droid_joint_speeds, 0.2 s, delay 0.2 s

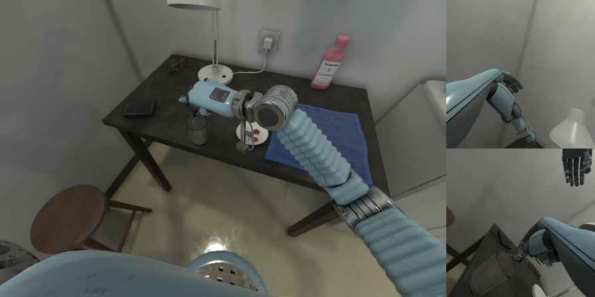R joints 49 23 -36 112 51 -52 -18, 502 169 134, 31 28 -91, 18 92 34, 0, tips 17 79 127, 18 97 127, 6 75 72, -10 65 57, -22 62 51. L joints 20 91 28 143 36 -84 121, 513 317 455, 80 -35 -48, -55 -74 -38, 108, tips 16 -23 126, 25 -155 127, 7 -155 127, -11 -156 122, -28 -156 103. Torso joints 283. Camera 155 15 478, 57 12 -82, 20 -98 0

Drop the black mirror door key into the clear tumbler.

[0.00, 0.00, 0.00, 0.00, 0.00, 0.00, 0.00, 1.00, 0.000, 0.000, 0.000, 0.000, 0.000, 0.000, 0.000, 0.000, 0.000, 0.000, 0.000, 0.000, 0.000, 0.000, 0.000, 0.00, 0.00, 0.00, 0.00, 0.00, 0.00, 0.00, 0.00, 0.000, 0.000, 0.000, 0.000, 0.000, 0.000, 0.000, 0.000, 0.000, 0.000, 0.000, 0.000, 0.000, 0.000, 0.000, 0.000]
